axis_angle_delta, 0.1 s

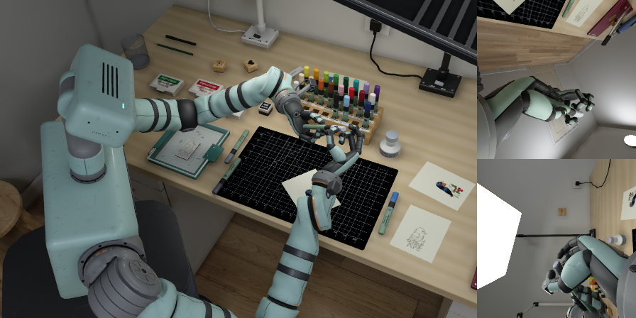R 597 2 351, 12 74 66, 93 16 -35, 17, tips 14 19 90, 14 60 91, 5 36 62. L 569 55 302, 31 -77 55, 23 62 75, 5, tips 13 -31 105, 18 -49 105, 4 -49 105. Camera 239 -738 1195, 11 65 -75, 96 -27 -10

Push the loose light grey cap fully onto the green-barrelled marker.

right position: 0.2 -0.7 0.5; rotation: 0.61 -0.75 0.25 2.0; gripper: 1.7; thumb: 0.0 0.0 0.0; index: -0.1 0.0 0.0; middle: 0.0 0.0 -0.1
left position: 0.0 0.0 0.0; gripper: 0.0; thumb: 0.1 -1.2 -0.4; index: -0.1 0.8 -0.3; middle: 0.0 0.4 -0.1
